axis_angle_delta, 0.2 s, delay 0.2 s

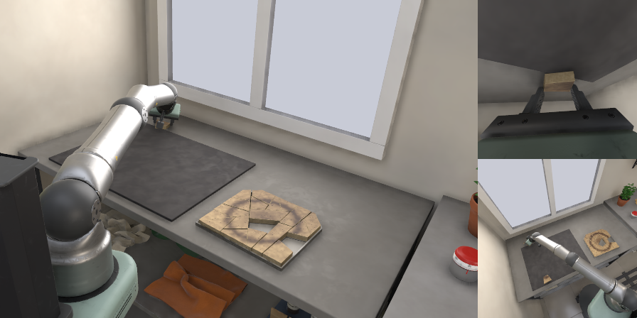R 905 158 24, 60 30 -74, -31 94 14, 54. Base. Camera -553 -440 685, 87 17 -46, 22 -97 6

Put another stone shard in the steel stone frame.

position: -1.8 -1.5 4.2; rotation: -0.11 -0.37 0.92 2.6; gripper: 4.4
base: 0.0 0.0 0.0
